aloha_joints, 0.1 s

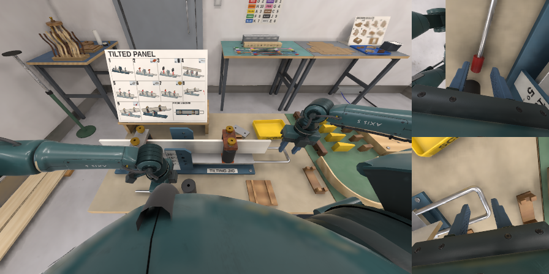R joints 79 88 -100 112 -99 70 -129, 345 -439 81, 1 0 -100, -43 -90 0, 42. L joints 81 27 -111 116 -109 68 -12, 330 60 37, 0 -5 -100, 96 -26 1, 42. Torso joints 425. Base. Head -15 49. Camera 105 -20 550, 64 -17 -75, -26 -97 0
[1.409, 0.469, -1.943, 2.021, -1.910, 1.194, -0.202, 0.38, 1.381, 1.541, -1.748, 1.948, -1.726, 1.222, -2.256, 0.38, 0.425, 0.000, 0.000, 0.000, -0.260, 0.851]

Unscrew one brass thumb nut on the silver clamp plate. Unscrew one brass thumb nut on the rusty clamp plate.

[1.471, 0.484, -1.916, 2.052, -1.837, 1.230, -0.311, 0.38, 1.414, 1.549, -1.672, 2.011, -1.694, 1.327, -1.770, 0.38, 0.425, 0.000, 0.000, 0.000, -0.260, 0.850]
